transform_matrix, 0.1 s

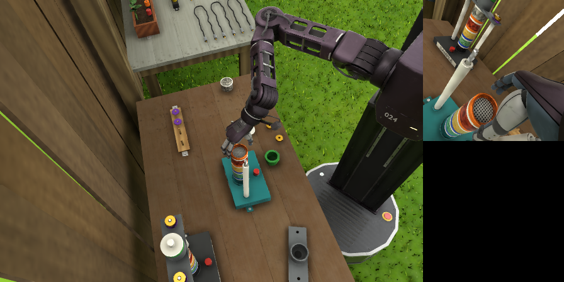R 418 -346 248, 2 2 -100, 94 -35 1, 72, tips 13 -3 105, 20 82 106, 5 81 105, -8 35 49, -18 35 45. Base. Camera 802 9 1099, -34 -43 -83, -67 73 -10
matrix: 0.346 0.938 0.022 0.418 0.938 -0.346 0.023 -0.346 0.029 0.012 -1.000 0.248; gripper: 0.072; thumb: 0.013 -0.003 0.105; index: 0.020 0.082 0.106; middle: 0.005 0.081 0.105; ring: -0.008 0.035 0.049; little: -0.018 0.035 0.045
base: 0.000 0.000 0.000

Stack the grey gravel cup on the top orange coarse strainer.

matrix: 0.386 0.922 0.023 0.411 0.922 -0.387 0.023 -0.365 0.030 0.012 -0.999 0.280; index: 0.020 0.081 0.106; middle: 0.005 0.082 0.105; ring: -0.008 0.034 0.051; little: -0.018 0.034 0.049
